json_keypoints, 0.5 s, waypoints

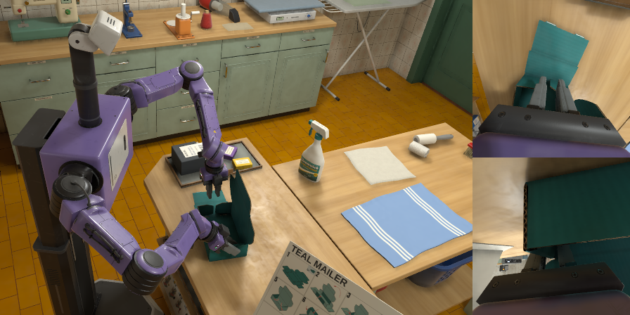R 527 -58 894, 68 21 -70, -33 94 -3, 26. L 427 159 938, 4 2 -100, 89 46 4, 22. Base. Camera 495 -1104 2111, 0 79 -62, 99 7 9
{"right": {"points": [445.3, -83.5, 979.0, 534.1, -79.2, 895.2, 518.9, -36.3, 893.6]}, "left": {"points": [422.2, 156.5, 1057.8, 445.3, 168.5, 938.8, 408.1, 149.0, 937.0]}, "base": [0.0, 0.0, 0.000]}

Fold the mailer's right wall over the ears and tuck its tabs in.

{"right": {"points": [445.9, -81.6, 976.2, 533.5, -76.0, 892.5, 521.8, -42.8, 889.9]}, "left": {"points": [416.3, 170.6, 1059.0, 436.2, 186.4, 939.8, 402.4, 161.4, 938.3]}}
